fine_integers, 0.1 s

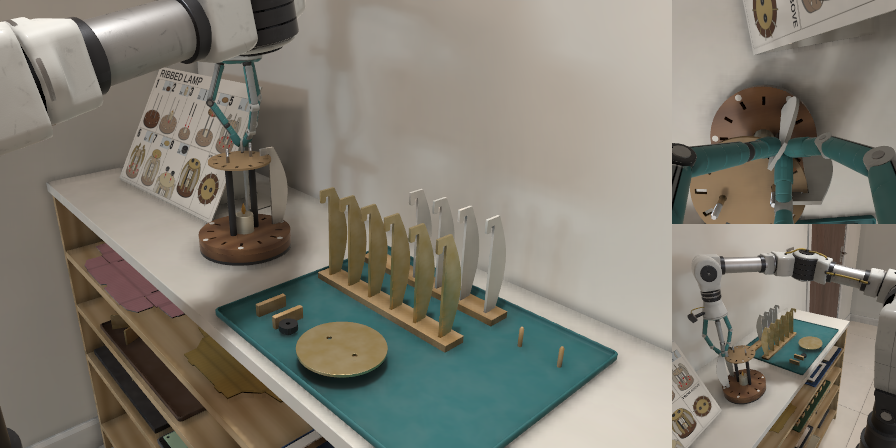R 551 203 192, -1 0 -100, 85 -53 -1, 1, tips 0 -9 199, 5 3 198, -5 2 199. Base. Camera 59 -778 478, 54 75 -39, 81 -58 -1
55084,20331,19189,-27415,-15292,95,76,0,-900,19941,531,287,19835,-467,250,19891,0,0,0

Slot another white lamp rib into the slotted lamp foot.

55085,20343,18779,-27416,-15300,88,181,-100,496,19439,-237,-653,19420,492,-931,19325,3,-9,0
